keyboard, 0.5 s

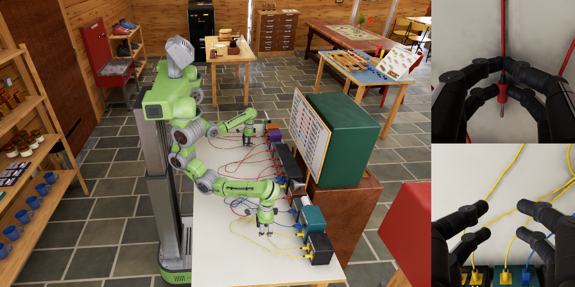R 194 1020 756, 0 100 0, -5 0 100, 31, tips 18 -23 147, 18 23 146, -18 23 147, -18 -24 147. L 198 1100 1547, -6 100 -1, -15 0 99, 0, tips 19 4 145, 18 -5 145, -18 -11 145, -18 11 145. Base. Camera 1918, -1 57 82, 100 3 0

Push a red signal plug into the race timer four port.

R> x1 L> d20 r98 s46 e1
